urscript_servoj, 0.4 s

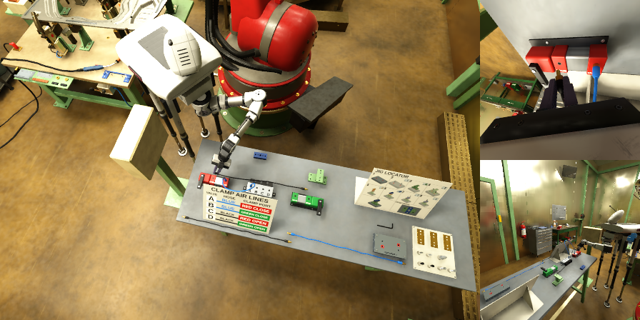R joints -53 100 88 133 -104 -51 -27, 581 -209 120, 2 -56 -83, 77 53 -35, 13. Torso joints 592. Base. Camera 1109 -469 1615, -30 26 -92, 69 73 -2
servoj([-0.9313, 1.7390, 1.5402, 2.3295, -1.8200, -0.8852, -0.4714])
rq_move(224)
set_torso([0.592])
set_base([0.000, 0.000, 0.0000])

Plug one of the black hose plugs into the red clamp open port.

servoj([-0.9516, 1.6224, 1.5700, 2.3639, -1.7135, -0.8169, -0.0580])
rq_move(255)
set_torso([0.593])
